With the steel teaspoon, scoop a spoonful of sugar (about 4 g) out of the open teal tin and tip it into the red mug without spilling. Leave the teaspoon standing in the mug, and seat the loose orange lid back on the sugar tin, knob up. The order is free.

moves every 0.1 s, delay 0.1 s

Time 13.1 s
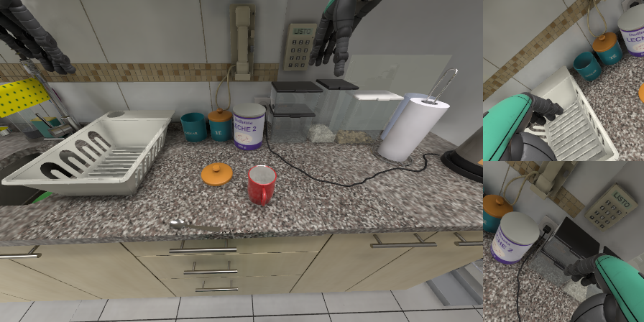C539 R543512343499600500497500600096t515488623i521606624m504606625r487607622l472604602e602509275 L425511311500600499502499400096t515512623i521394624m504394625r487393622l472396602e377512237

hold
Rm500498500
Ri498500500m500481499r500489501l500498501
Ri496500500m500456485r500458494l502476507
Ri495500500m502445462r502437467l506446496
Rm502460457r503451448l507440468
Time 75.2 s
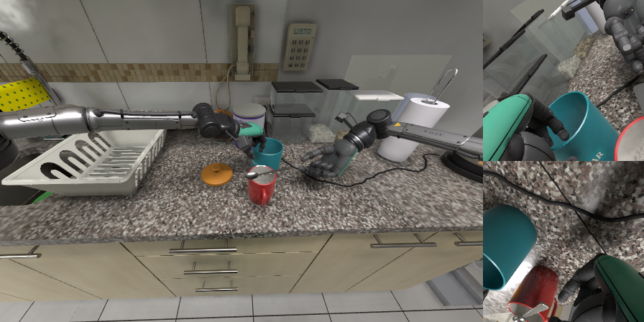C539 R545574337404500472500600500010t515529624i515564625m506543574r490540566l479539560e614533268 L513576354523596519426529439012t515472624i515435626m507456574r490460566l479461559e415521286

L481458499
L465469499e474493484
L452481499e466500479
L446488499e465506477
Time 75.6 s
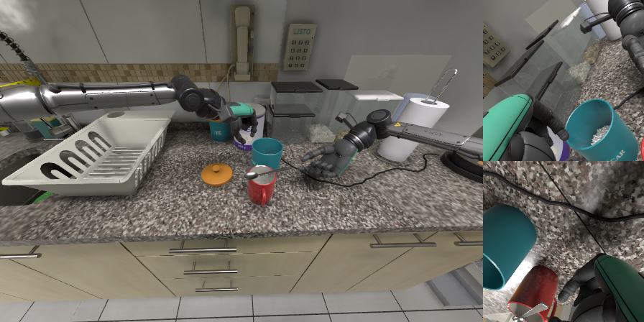C539 R545574337404500472500600500010t515529624i515564625m506543574r490540566l479539560e614533268 L500561354523596519426530439012t515472624i515435626m507456574r490460566l479461560e404517279

L445492499e467510476
L446492498
L446493498
L449493498
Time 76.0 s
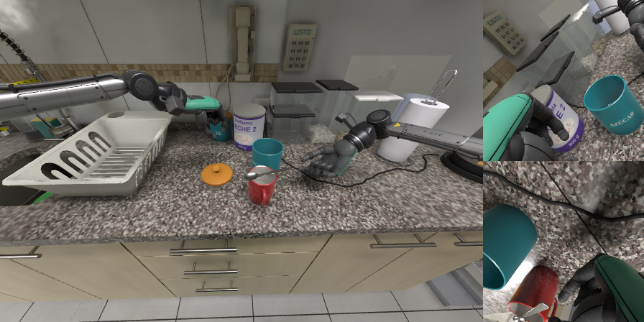C539 R545574337404500472500600500010t515529624i515564625m506543574r490540566l479539560e614533268 L481558353523595519426530439012t515472624i515435626m507456574r490460566l479461560e394520271

L456494499
L468495499
L480498499e494499492
Le497497495
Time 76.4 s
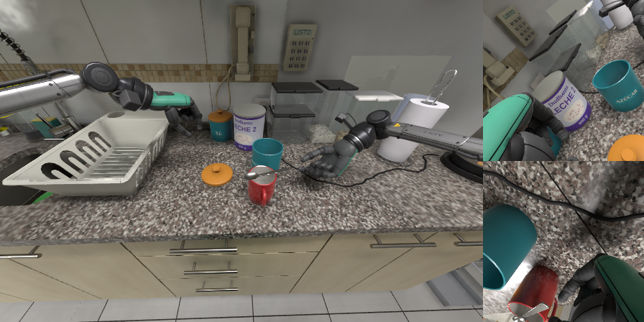C539 R545574337404500472500600500010t515529624i515564625m506543574r490540566l479539560e614533268 L464556353523595519426530439012t515472624i515435626m507456574r490460566l479461560e386525263

L498499501
hold
L500499500
R496501499
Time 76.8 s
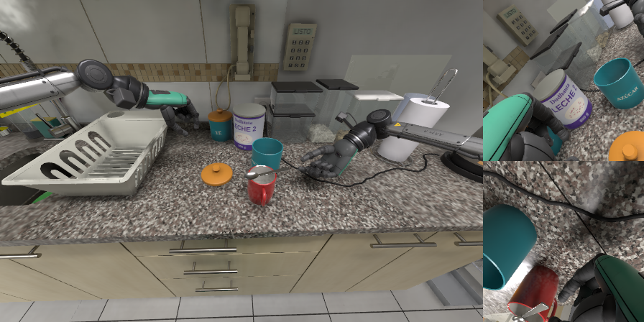C539 R545574337404500472500600500010t515529624i515564625m506543574r490540566l479539560e614533268 L463556353523596519426529439012t515472624i515435626m507456574r490460566l479461560e386524262

R487505498500499500500
R479508497
R475508496500499500500
R477506495500499500500
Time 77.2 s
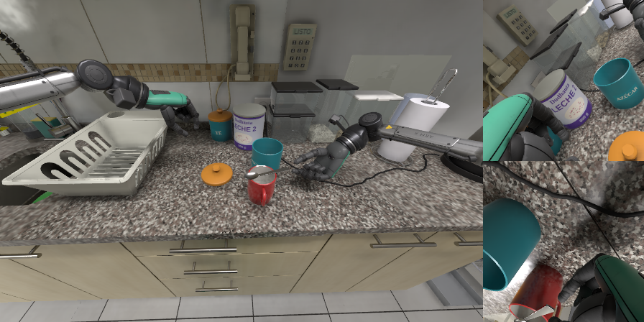C539 R539576336404500471500600500010t515529624i515564625m506543574r490540566l479539560e613534269 L463556353523596519426529439012t515472624i515435626m507456574r490460566l479461560e386524262

R481503495
R487500496
R493499498
hold
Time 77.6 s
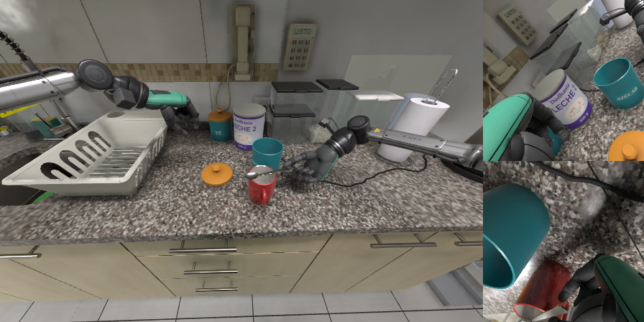C539 R532577334405500470500600500010t515529624i515564625m506543574r490540566l479539560e612535271 L463556353523596519426529439012t515472624i515435626m507456574r490460566l479461560e386524262

R500500500
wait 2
Rt500502500i500499500
Rt500505500i500497501
Rt500505500
Rt500505500i501495500
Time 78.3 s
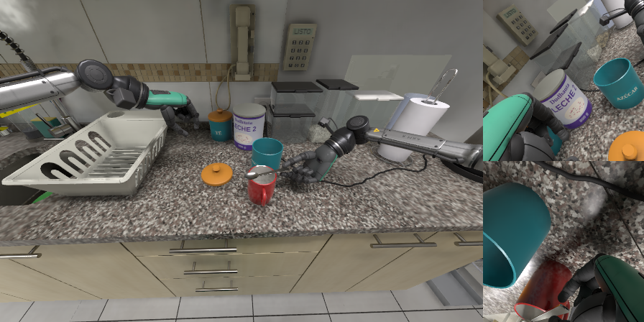C539 R532578334405500470500600500007t515531624i515563625m506543574r490540566l479539560e612535271 L463556353523596519426529439012t515472624i515435626m507456574r490460566l479461560e386524262

Rt500505500i501493500
Rt500505500i501494500
Rt500505500i501494500
Rt500505500i501494499
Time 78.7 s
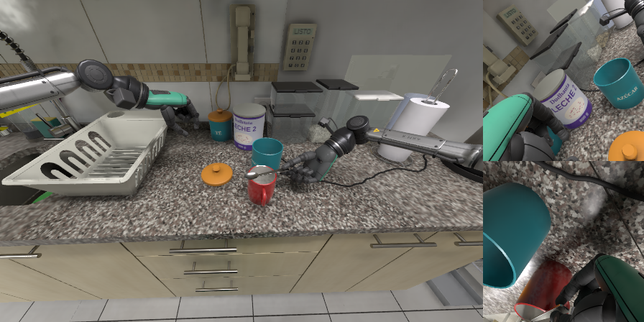C539 R532578334405500470500600500000t515537625i516557626m506543574r490540566l479539560e612535271 L463556353523596519426529439012t515472624i515435626m507456574r490460566l479461560e386524262

Ri500496499
Rt501510496i502490496m500500499r500500499l500500499
Rt502520491i503481491m500500497r500500497l500500497
Rt503527487i505474487l501500497
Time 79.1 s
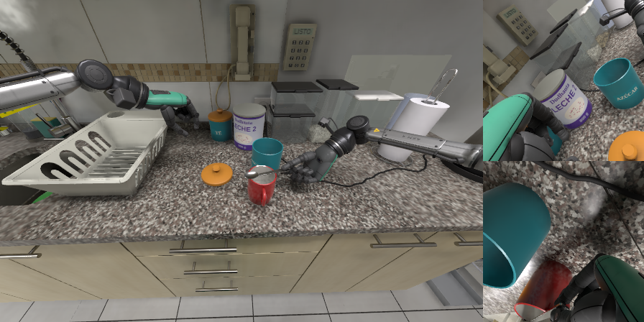C539 R532578334405500470500600500000t515539625i517553626m506543574r490540566l479539560e612535271 L463556353523596519426529439012t515472624i515435626m507456574r490460566l479461560e386524262

Rt503525488m500500497r500500497
R500499500i503474487m500500497r500500497l501501497
R500490500m500500497r500500497
R501479500500500499500t506525489m500500497r500500497l500500498
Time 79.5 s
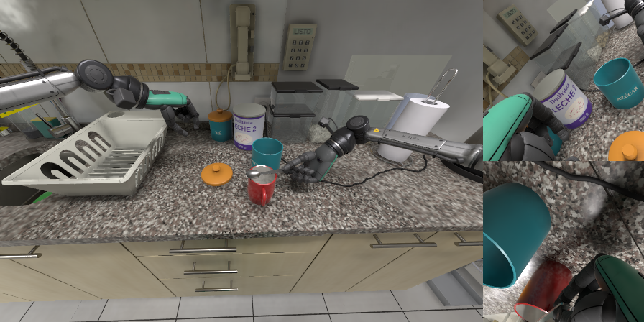C539 R532578334405500470500600500000t513541624i517552625m506543570r490540562l479539556e612535271 L463556353523596519426529439012t515472624i515435626m507456574r490460566l479461560e386524262

R505472503499503495500i505475487m500500497r500500497l500500498
R510472506498506489500e502479495
R513475508498508486500t506525488m500500497r500501497l500501498
R512478509498509484500
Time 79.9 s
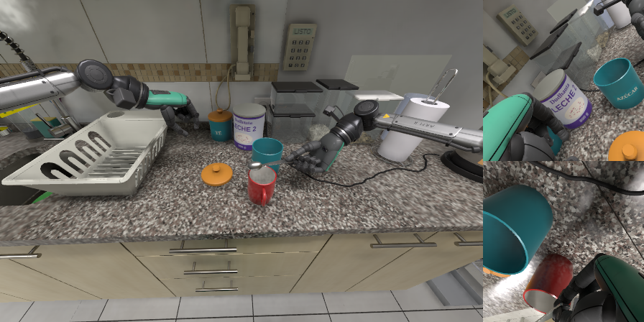C539 R534568335404507474507600499000t514541624i517552625m506543567r490540559l479540553e613530270 L463556353523596519426529439012t515472624i515435626m507456574r490460566l479461560e386524262

R511481509498509484500
R509481510498509484500m500501498r500501499l500501499
R508481510498509484500
R507481510498509483500
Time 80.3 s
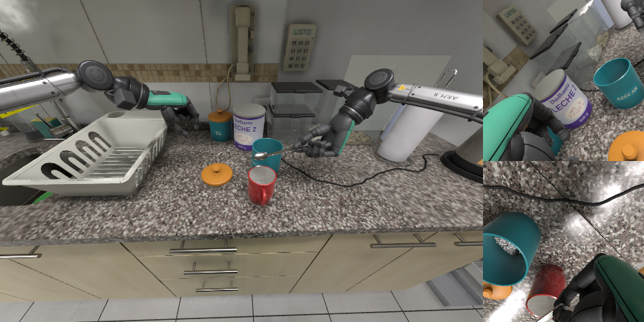C539 R539561340405528486529595494000t514541624i517552625m506544564r490541557l478541552e612522269 L463556353523596519426529439012t515472624i515435626m507456574r490460566l479461560e386524262

R505481510497509483500t507525488m500501499r499502499
R503482510497509484500
R502482511498509484500
R501483512498509484500
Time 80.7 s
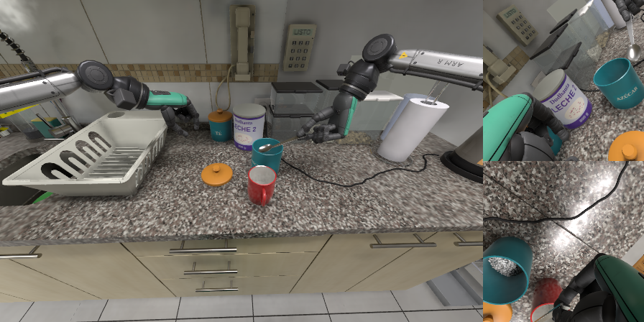C539 R541554345413550496550586485000t514541624i517552625m506545562r490543556l478542551e607514273 L463556353523596519426529439012t515472624i515435626m507456574r490460566l479461560e386524262

R500483512498509484500
R499484513498509483500e470478514
R497485513497509483500
R496485514498509484500
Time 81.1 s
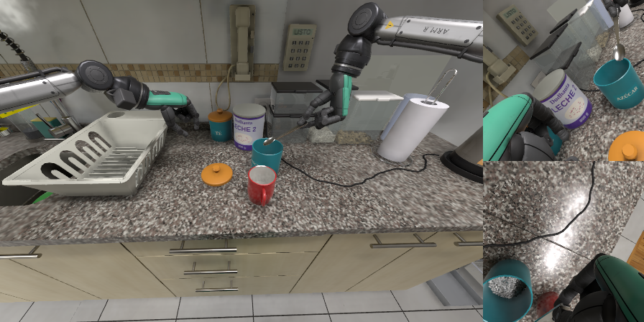C539 R542547351430571506568569474000t514541624i517552625m506545562r490543556l478542551e593504279 L463556353523596519426529439012t515472624i515435626m507456574r490460566l479461560e386524262

R495487513498509485500
R495489513498508486500
R496492510499506489500
R497494507499504492500
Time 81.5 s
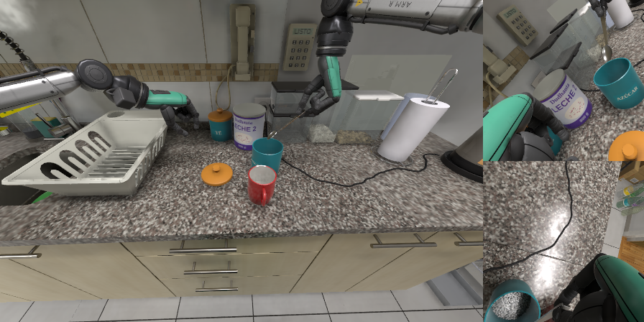C539 R541543356445583510576555464000t514541624i517552625m506545562r490543556l478542551e582501283 L463556353523596519426529439012t515472624i515435626m507456574r490460566l479461560e386524262

hold
R500499501
hold
hold
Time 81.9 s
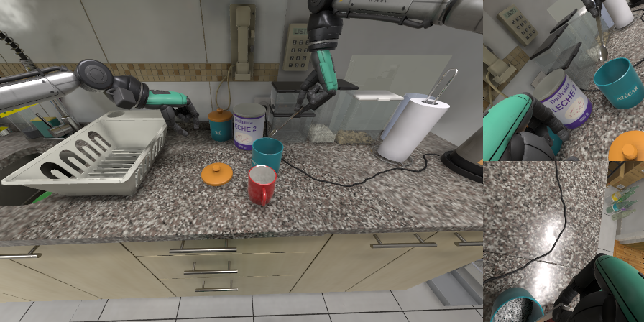C539 R541542358452587511578549461000t514541624i517552625m506545562r490543556l478542551e577500285 L463556353523596519426529439012t515472624i515435626m507456574r490460566l479461560e386524262

R496505500499502497500
R492511501498503493500
R488518502497504489500t508526488i505476488
R487523503496505486500
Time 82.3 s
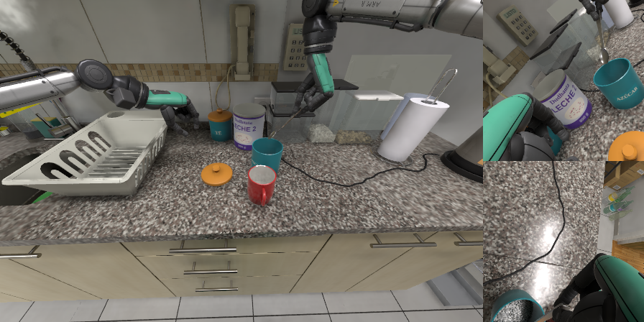C539 R540544358456589511579545459000t514541624i517552625m506545562r490543556l478542551e574501286 L463556353523596519426529439012t515472624i515435626m507456574r490460566l479461560e385524262

R488529503495505484500
R489531503495504484500
R492530502496502485500
R494526501497500487500
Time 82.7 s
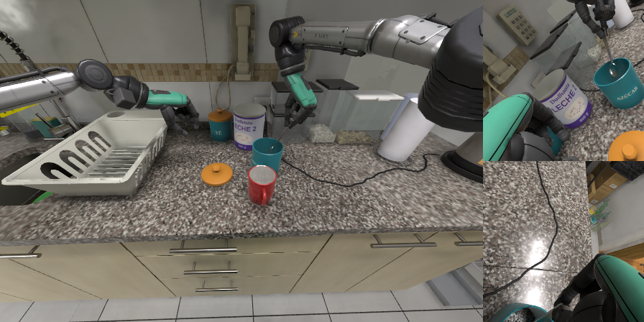C539 R536556359476597507584524451000t514540624i517552625m506545562r490543556l478542551e560506291 L463556353523596519426529439012t515472624i515435626m507456574r490460566l479461560e386524262

R496522501498500490500
R495519501499500493500
R497514501500500497500
R498509500501500502500
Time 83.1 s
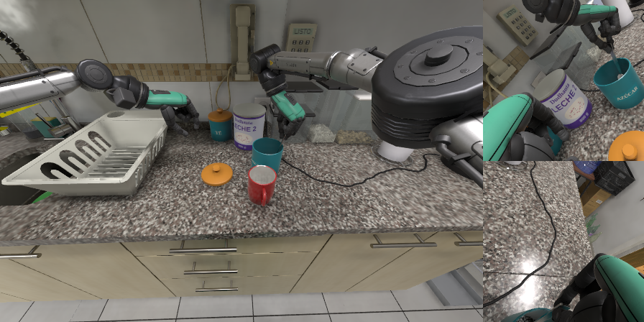C539 R534566360491600503586510450000t514540624i517552625m506545562r490543556l478542551e551513294 L463556353523596519426529439012t515472624i515435626m507456574r490460566l479461560e386524262

R502506500502500508500
R505505499503500512500
R506505498504500514500
R504505499504500515500e532490494
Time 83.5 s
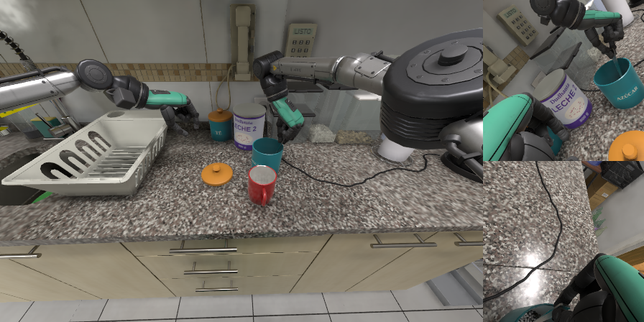C539 R534569360483598506585518451000t514540624i517552625m506545562r490543556l478542551e557513294 L463556353523596519426529439012t515472624i515435626m507456574r490460566l479461560e386524262

R498505500503500514500e522496497
R493504501502500511500
R490505502502500509500
R490502503502500508500
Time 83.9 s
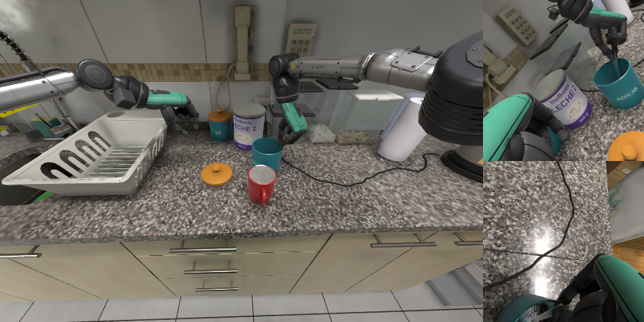C539 R533571360465593510580536452000t515540624i517552625m506545562r490543556l478542551e567511292 L463556353523596518426529439012t515472624i515435626m507456574r490460566l479461560e385524262

R492504502502499507500
R493504501502499506500
R498502500502500507500
R503500499502500509500
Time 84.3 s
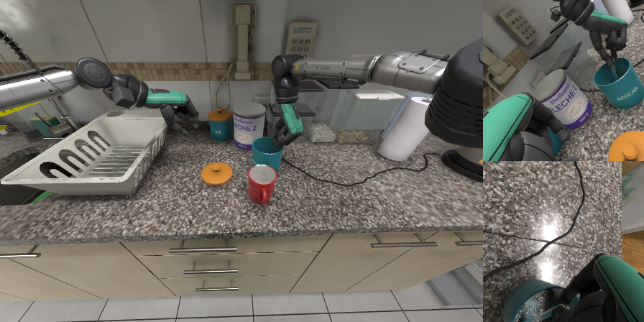C539 R529572361456589513576545453000t515540624i517552625m506545562r490543556l478542551e570511292 L463555353523596519426529439012t515472624i515435626m507456574r490460566l479461560e386524262

R509498498502500511500
R512495497503500513500
R513495496504500514500
R513496496504500515500
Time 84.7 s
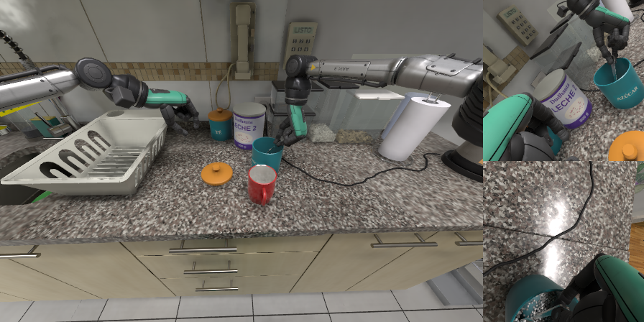C539 R531571360443581515569557455000t515540624i517552625m506545562r490543556l478542551e580512289 L463555353523596519426529439012t515472624i515435626m507456574r490460566l479461560e386524262

R512499497504500516500
R512503497503500516500
R511504497504499516500
R511503497504499516500
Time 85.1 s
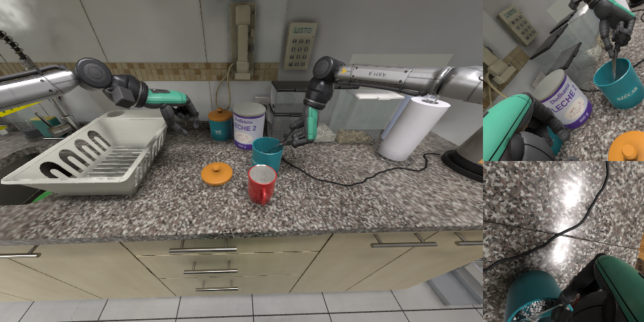C539 R536571359425563520552575459000t515540624i517552625m506545562r490543556l478542551e596516282 L463555353523596519426529439012t515472624i515435626m507456574r490460566l479461560e386524262

R510501498504500516500
R509502497503500516500
R510502497504500516500e519512487
R512502497504500516500
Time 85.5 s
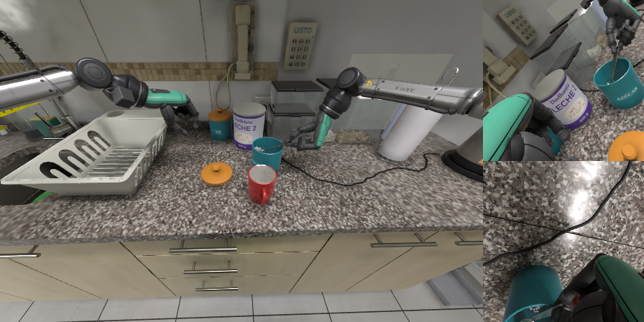C539 R539571358414546522536585463000t515540624i517552625m506545562r490543556l478542551e603521278 L463555353523596519426529439012t515472624i515435626m507456574r490460566l479461560e386524262

R514498496504500514500
R514495496503500512500
R513491496502499509500
R512490497502499507500
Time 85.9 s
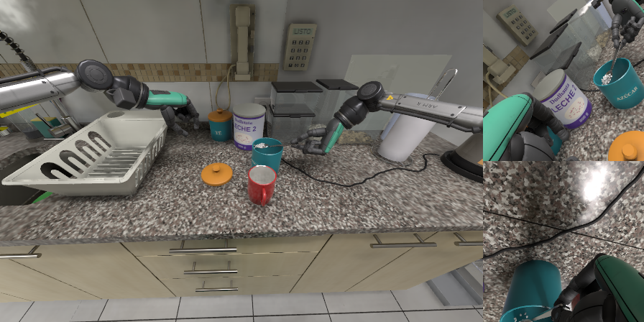C539 R544570357406525524517593468000t515540624i517552625m506545562r490543556l478542551e611527272 L463556353523596519426529439012t515472624i515435626m507456574r490460566l479461560e386524262

R507494498501500504500
hold
hold
hold
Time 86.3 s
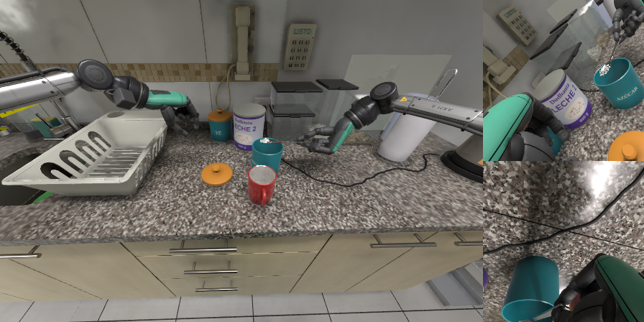C539 R547567356405521525512594469000t515540624i517552625m506545562r490543556l478542551e612527270 L463556353523596519426529439012t515472624i515435626m507456574r490460566l479461560e386524262

R500499500
hold
hold
hold
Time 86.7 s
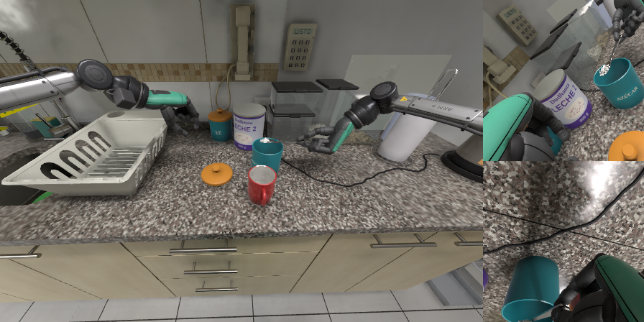C539 R547567357405521524512594469000t515540624i517552625m506545562r490543556l478542551e612527270 L463556353523596519426529439012t515472624i515435626m507456574r490460566l479461560e386524262

R500500497502499502500
R501500495505499503500
R502500494507499505500
R502500493508498505500
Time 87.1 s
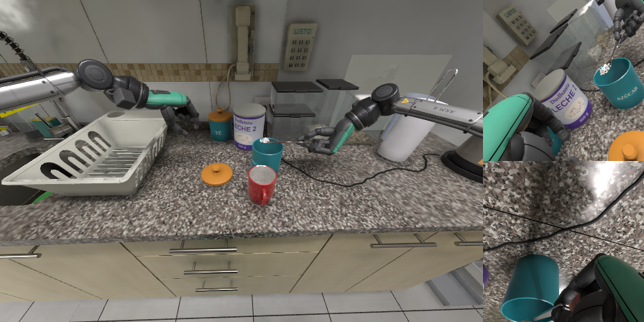C539 R547567355405517524510596473000t515540624i517552625m506545562r490543556l478542551e615528267 L463556353523596519426529439012t515472624i515435626m507456574r490460566l479461560e386524262

R501501489507498505500
R500500484505499504500
R498501477
R497501471
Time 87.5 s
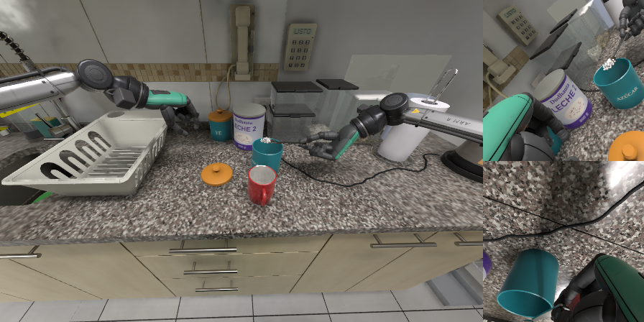C539 R547567351403509524505598481000t515540624i517552625m506545562r490543556l478542551e618530263 L463556353523596519426529439012t515472624i515435626m507456574r490460566l479461560e386524262

R496501468
R496500468500499501500
R496500468
R496501468
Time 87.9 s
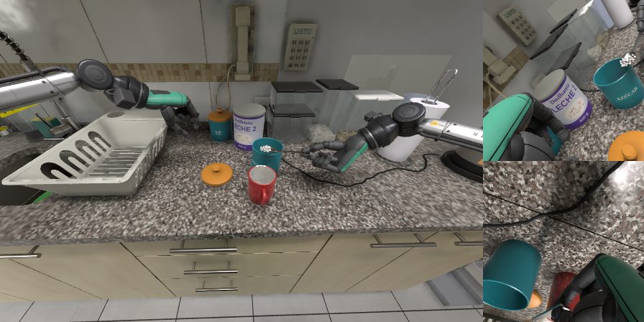C539 R546568339403508524504598482000t515540624i517552625m506545562r490543556l478542551e623532253 L463556353523596519426529439012t515472624i515435626m507456574r490460566l479461560e386524262

R496501470
R497501472500500501500
R498500478
R498500484
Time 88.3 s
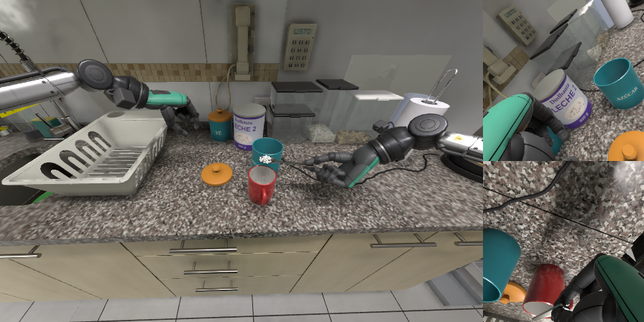C539 R545568326403507524503598482000t515540624i517552625m506545562r490543556l478542551e627534242 L463556353523596519426529439012t515472624i515435626m507456574r490460566l479461560e386524262

R499500491
hold
hold
hold
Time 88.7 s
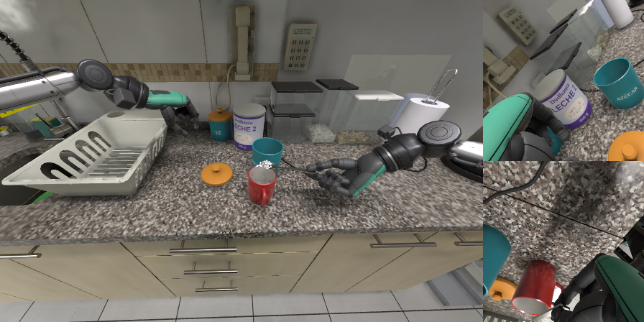C539 R544568322403507524503598482000t515540624i517552625m506545562r490543556l478542551e628534238 L463556353523596519426529439012t515472624i515435626m507456574r490460566l479461560e386524262

hold
hold
hold
hold
